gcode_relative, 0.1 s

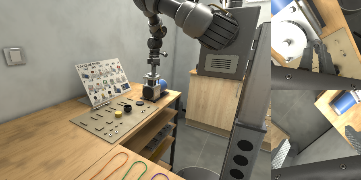R 338 -302 532, 0 0 -100, 53 85 1, 110. L 444 -6 195, 1 0 -100, -68 73 -1, 12. Base. Camera -9 886 444, 53 -78 -34, -83 -56 0

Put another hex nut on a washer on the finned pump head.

T2 G91 G1 X0.0 Y0.0 Z0.0 A0.0 B0.0 C0.0 S27.2
